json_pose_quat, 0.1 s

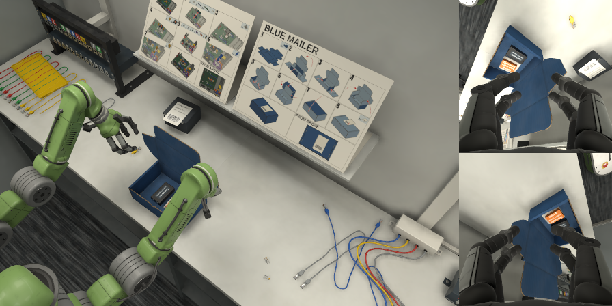R 595 -214 1085, 28 29 -91, -81 58 -7, 51, tips 18 -33 147, 18 33 147, -18 33 146, -18 -34 147. L 608 96 1108, 30 -28 -91, 79 61 7, 50, tips 18 33 146, 18 -33 147, -18 -33 146, -18 33 147. Base. Camera 131 -666 2168, 48 35 -81, 58 -81 0
{"right": {"position": [0.595, -0.214, 1.085], "rotation": [0.198, -0.452, 0.868, 0.065], "gripper": 0.051, "thumb": [0.018, -0.033, 0.147], "index": [0.018, 0.033, 0.147], "middle": [-0.018, 0.033, 0.146], "ring": [-0.018, -0.034, 0.147]}, "left": {"position": [0.608, 0.096, 1.108], "rotation": [0.198, 0.439, 0.874, -0.059], "gripper": 0.050, "thumb": [0.018, 0.033, 0.146], "index": [0.018, -0.033, 0.147], "middle": [-0.018, -0.033, 0.146], "ring": [-0.018, 0.033, 0.147]}, "base": [0.000, 0.000, 0.000]}

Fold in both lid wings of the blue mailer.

{"right": {"position": [0.608, -0.210, 1.086], "rotation": [0.198, -0.450, 0.869, 0.065], "thumb": [0.019, -0.033, 0.147], "middle": [-0.018, 0.034, 0.146], "ring": [-0.018, -0.033, 0.147]}, "left": {"position": [0.620, 0.097, 1.106], "rotation": [0.198, 0.443, 0.872, -0.060], "thumb": [0.018, 0.033, 0.147], "ring": [-0.018, 0.034, 0.147]}}
